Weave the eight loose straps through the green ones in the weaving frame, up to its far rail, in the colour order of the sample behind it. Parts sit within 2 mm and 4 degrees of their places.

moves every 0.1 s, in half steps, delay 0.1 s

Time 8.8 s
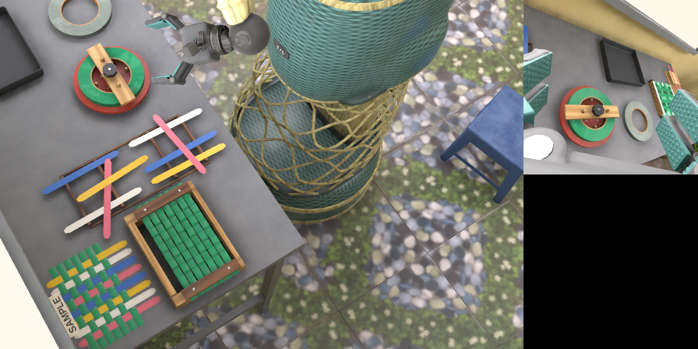C567 R465841467411545505486462591112e472747553

hold
B495500500
B483500500
B467500500
B455500500
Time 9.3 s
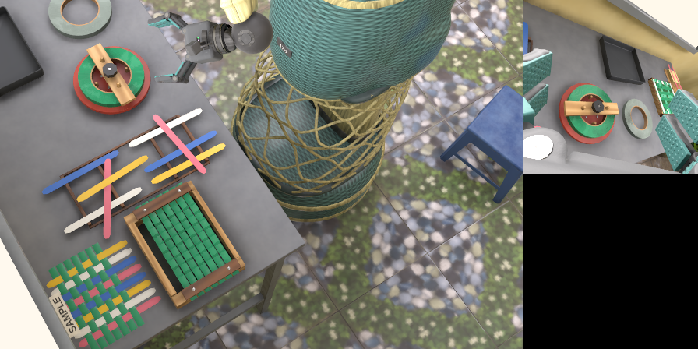C567 R472841473411545505486462591112e478747557

B449500501
B451500501
B459500500
B472500500
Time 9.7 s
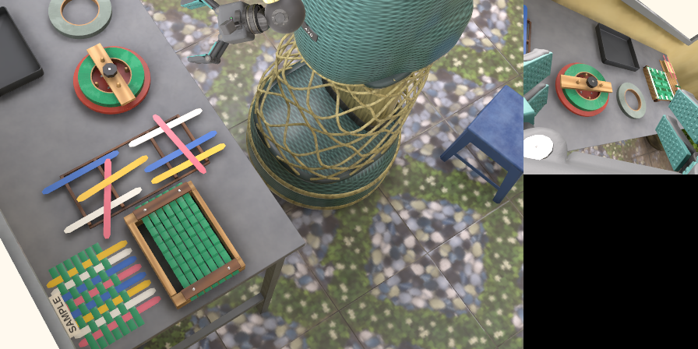C567 R487840483411544505486462591112e494747569

B487500500
hold
hold
hold
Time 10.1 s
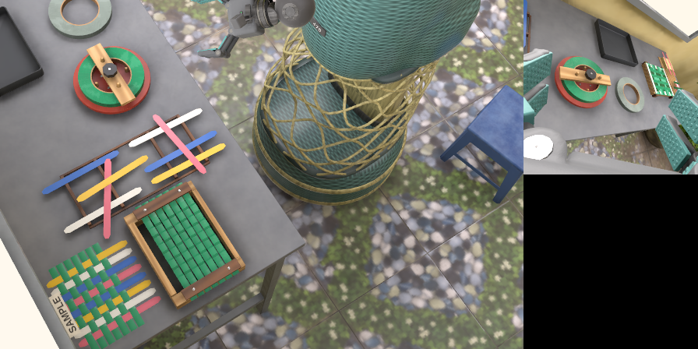C567 R489841485411545505486462591112e497747571

R503498497500498500500
R506494476496490495500
R512490456494480492500
R519484445493472488500
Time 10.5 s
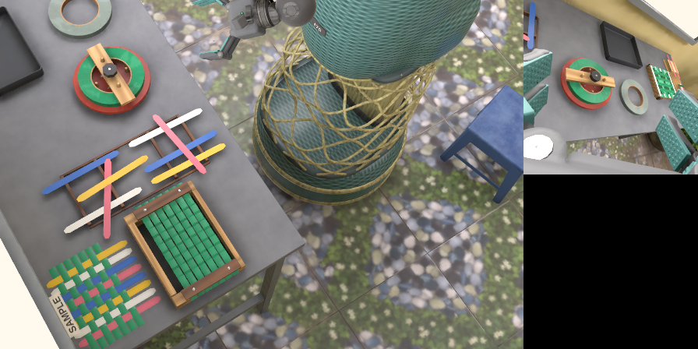C567 R491839479412548495476465590112e495747572

R521482438491470486500
R519482435490468488500
R519484435490468488500
R521484435491468486500
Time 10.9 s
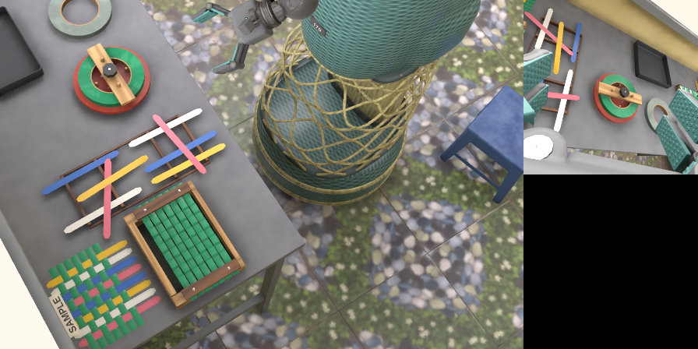C567 R495836467420554475455473585112e489751575

R523482437491468486500
R521482435490468488500
R521482435490468488500e454532507
R521482435490466488500
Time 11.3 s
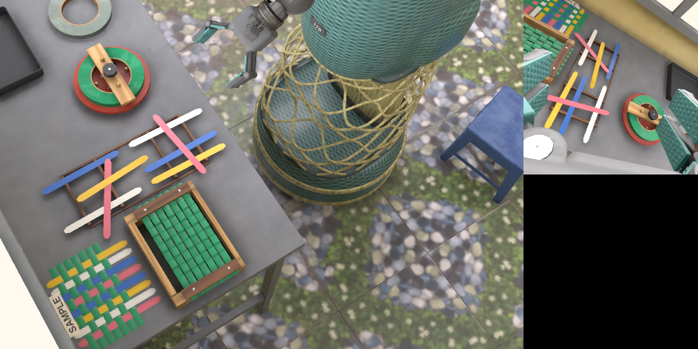C567 R500832451435559452433485572112e481756576

R520482436490466488500
R523482437490468488500
R523484437491468486500
R518486443493472488500
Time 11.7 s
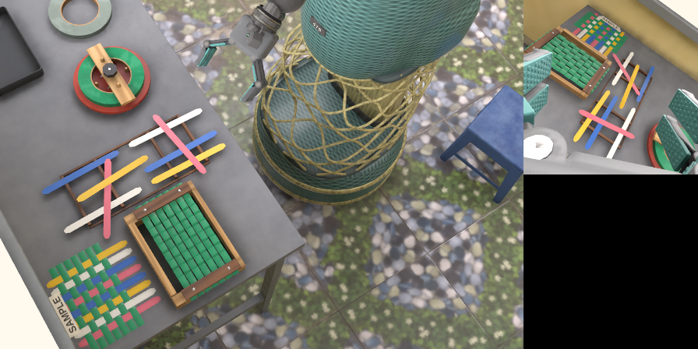C567 R504828440451561437419494558112e473763575

R514488454492476491500
R512490474493486495500
hold
hold
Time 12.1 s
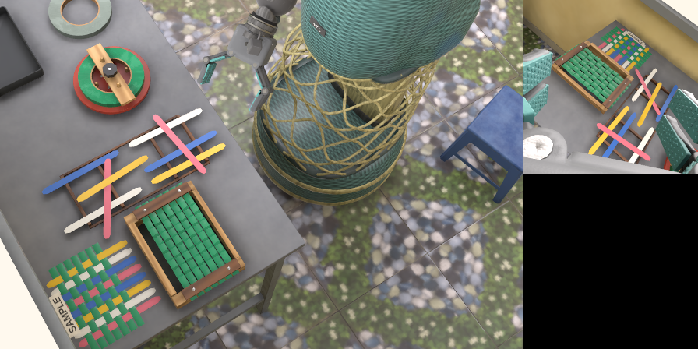C567 R506827433460560430413500549112e469766574

hold
R483522511502486499460
R468544521502474499460
R453558531502466499460
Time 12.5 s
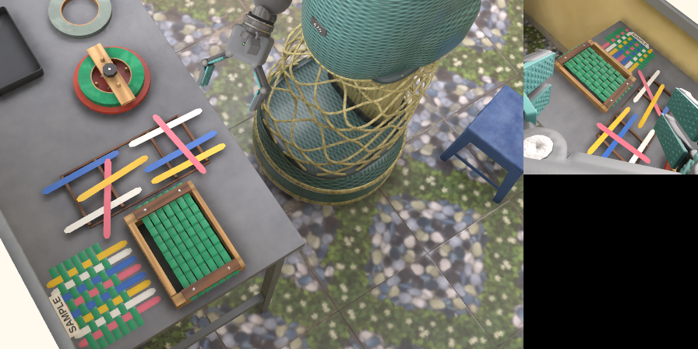C567 R503831436467561428409500541089e463772580

R453562531502464499460
R458562530501462502460
R456562532501464502469
R456562534502464499500
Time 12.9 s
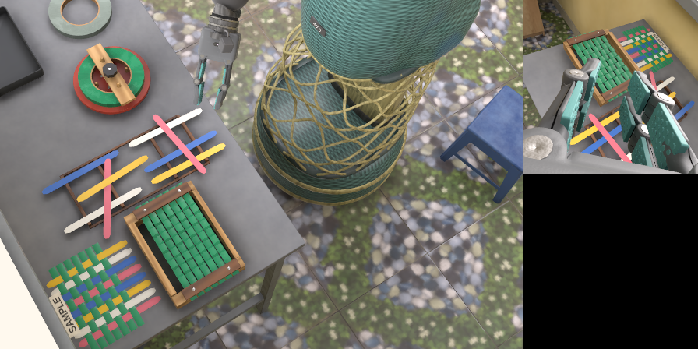C567 R493844442487561422401498515027e450789595

R454562533502464499500e459582566
R456562532502462499500e463582562
R455562530503462500500e467582554
R458558530503464500500e469588547
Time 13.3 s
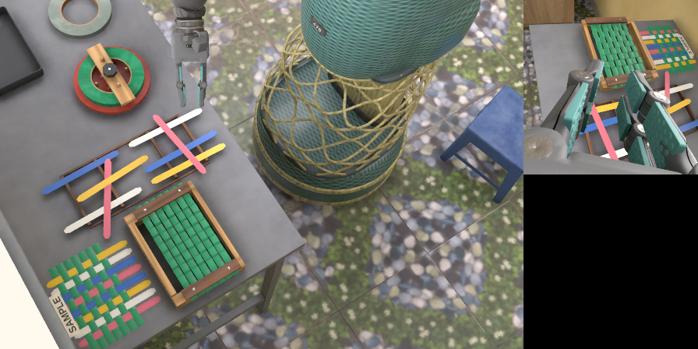C567 R482859450512562423401499484027e442806608

R459558532503464500500
R458560530501464502500
R456562532501464502500
R456562532503462500500
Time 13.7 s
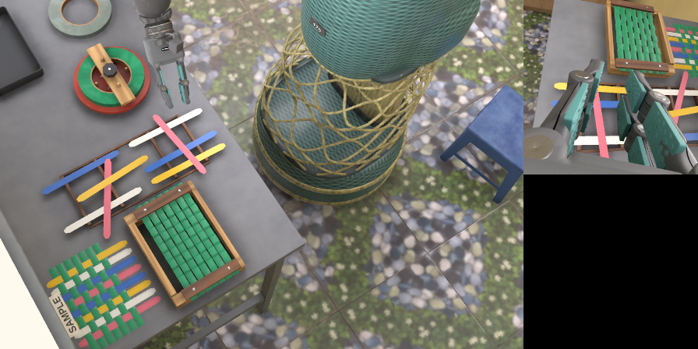C567 R472873457531564429409499459027e436827616

R456562532502462499500
R458570530500464500500
R462580526501468502500
R474582519501478502500
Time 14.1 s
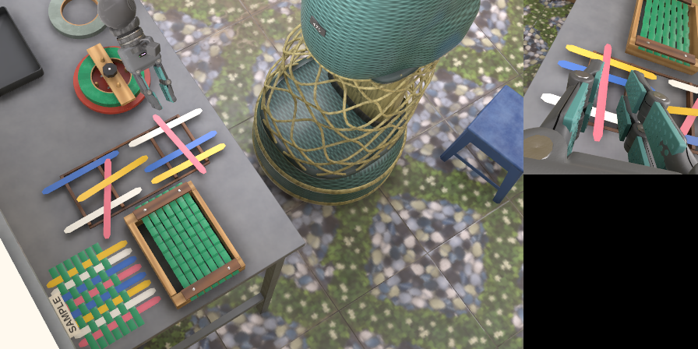C567 R463888464547564439421499438027e433845619

R488578510501488502500
R497550503
R500518500
hold
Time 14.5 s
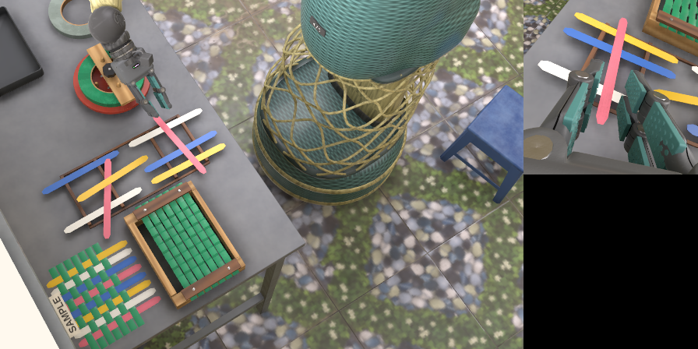C567 R462897465549564441424499436027e432851618

R502498499500500500500
hold
R500502497
R501522494
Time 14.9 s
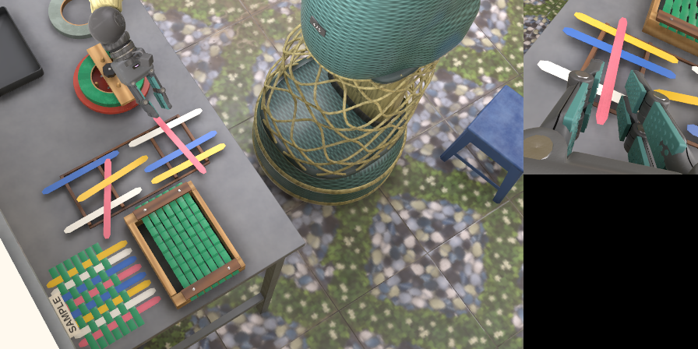C567 R462898464549564441424499436027e432851618

R501546489498502501500
R502552490
R503542495
R503522497
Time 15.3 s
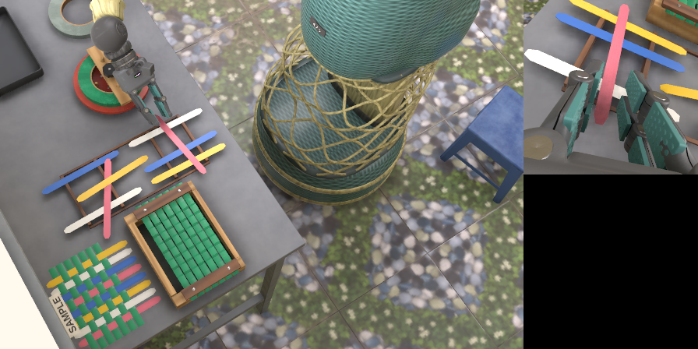C567 R462907463548564440423499436027e432855616

R503508497
hold
hold
R500500500500500500487
hold
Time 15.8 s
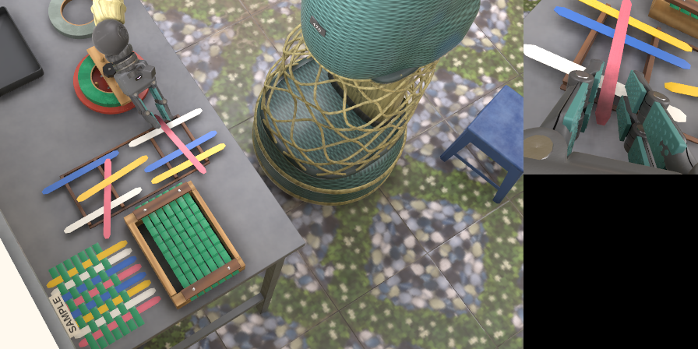C567 R462908462548564440423499436026e432855616

hold
hold
hold
R502498499500500500497
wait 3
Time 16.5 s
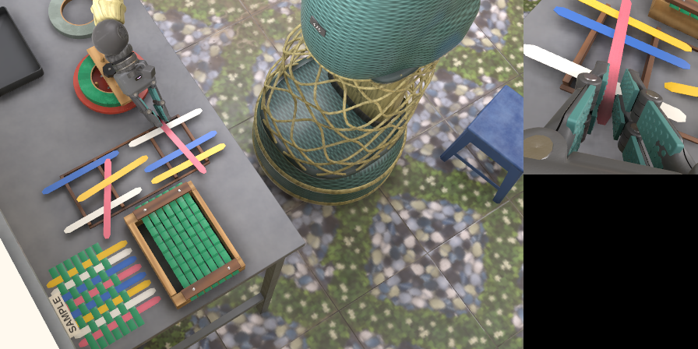C567 R462908462548564440423499436016e432855616

hold
R500472500
R503446497
R517436483498510501500
R533444465498522501500
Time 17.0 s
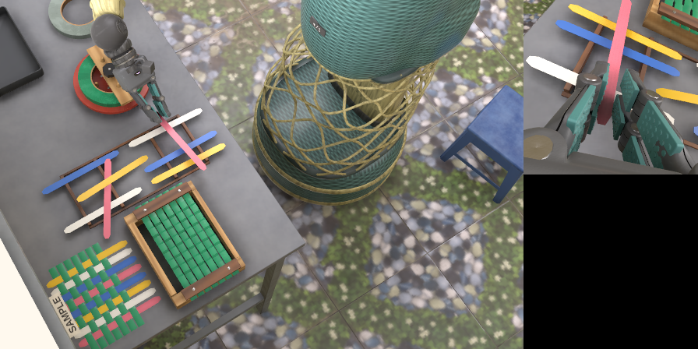C567 R464899461546564439421498438016e432851616

R544464453500530500500
R550482448500534500500
R546494452497532500500
R539496457497528500500
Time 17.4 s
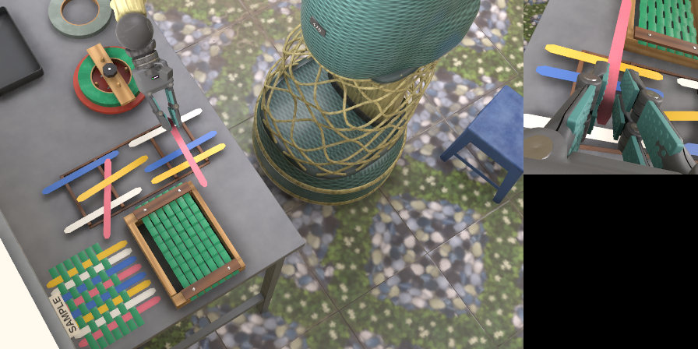C567 R474894449530563428408498460016e432835607

R538496461498526501500e512412443
R535496463498526501500e511434444
R536496465500524500500
R534498466500524500500
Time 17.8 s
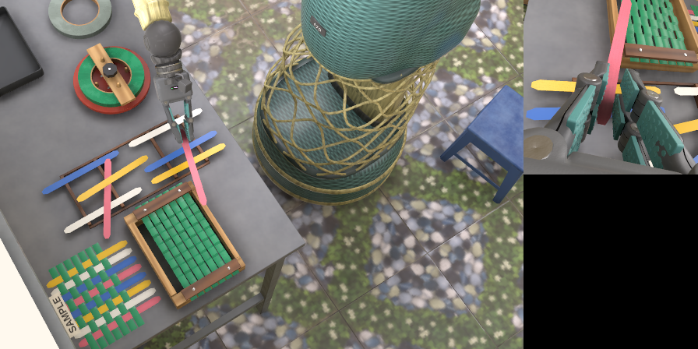C567 R481893442518563424403497475016e434822595

R539496457498528501500
R547494447497534500500
R552494444497538500500
R552492444497538500500
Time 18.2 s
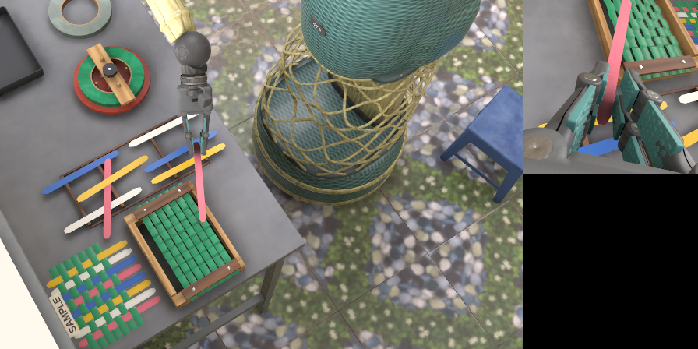C567 R491892432500562422400497498016e432828578

R552492444497538500500
R552494444497538500500
R552494444496538501500e526512372
R552494446496536501500
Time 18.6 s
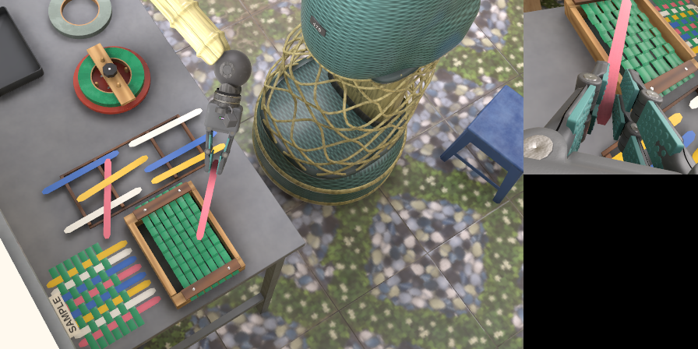C567 R503891418476560424404498529016e436831552

R552496446498536501500
R553496445498538501500
R555496444498538501500
R553496445500536500500
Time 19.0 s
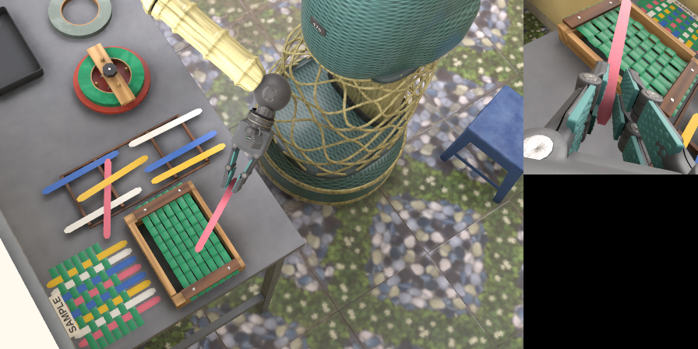C567 R513890408459559431414499551016e448830524

R552494446500536500500
R552494446498538501500
R554496447498538501500
R554496447497536500500
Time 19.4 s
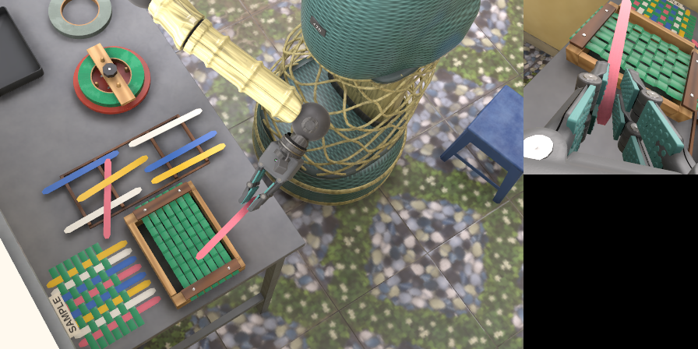C567 R526889395440559447433499575016e465829500

R548494452497532500500
R540494461498528501500
R525498477498516501500
R509500492
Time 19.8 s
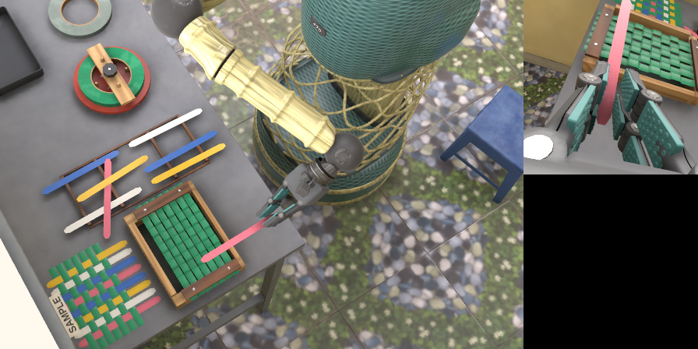C567 R533888388432559457446500584016e479831486

hold
hold
R528516518503500495500e515476496
R556534536505502491500e525480487
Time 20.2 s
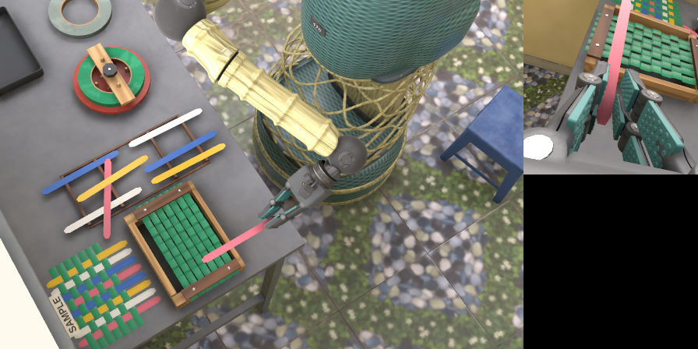C567 R536890391433561457447501585016e480829486

R572542549508502488500e526500481
R568546547508502488500e527492483
R548546533507502489500e524490485
R529544520e514504488
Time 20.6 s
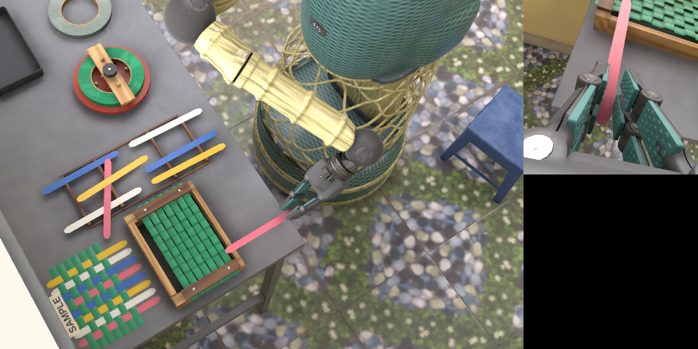C567 R548899398437567460447501585016e486828482

R508532506502502496500
R497516500
R493504495
R488500492
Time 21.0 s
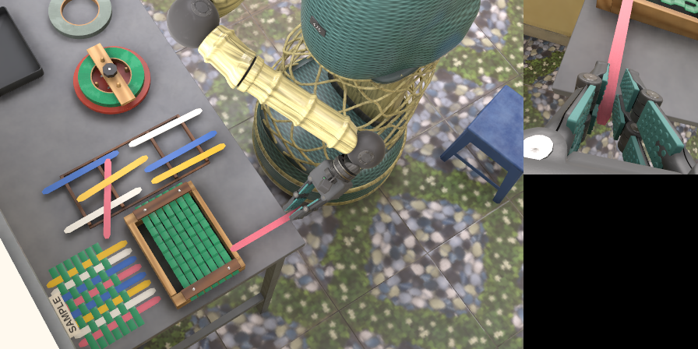C567 R549903399438568462448501586016e486830481

R476500484
R464500478
R453500472
R445500468
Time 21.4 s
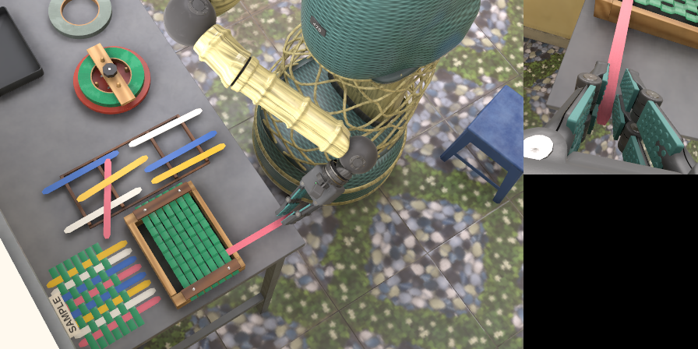C567 R542903394438568462448501586016e483830483

R442500465
R441500463
R441500463
R442500465
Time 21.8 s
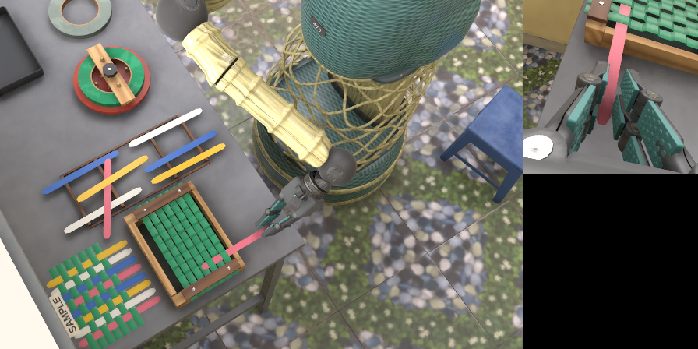C567 R529903387438568462448501586016e479831486

R442500465
R445498465
R456498472
R471500480
